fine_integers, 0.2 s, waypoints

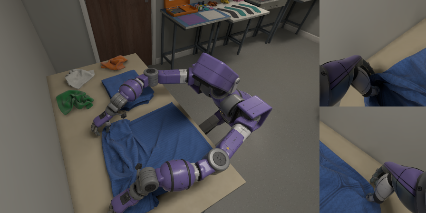R 768 -197 826, 14 0 -99, 99 0 14, 34, tips 15 22 125, 21 71 125, 4 71 126, -13 72 122. L 813 224 829, 13 0 -99, -99 0 -13, 33, tips 15 -23 125, 21 -71 125, 4 -71 125, -13 -71 122. Base. Camera 788 490 1697, -34 -59 -73, -88 48 2
76753,-19679,82621,21529,21475,1558,3399,1467,2233,12452,2094,7125,12524,371,7139,12557,-1281,7208,12197,81338,22408,82921,-21536,21464,-1416,3345,1503,-2285,12451,2113,-7111,12501,398,-7147,12517,-1291,-7147,12183,0,0,0

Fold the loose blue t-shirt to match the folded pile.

76530,-19671,83821,21515,21452,1572,4133,1470,1932,12452,2094,7525,12524,371,7539,12557,-1281,7608,12197,81115,22416,84121,-21532,21465,-1422,4135,1503,-1785,12451,2113,-7511,12501,398,-7548,12517,-1291,-7648,12183,23,0,0
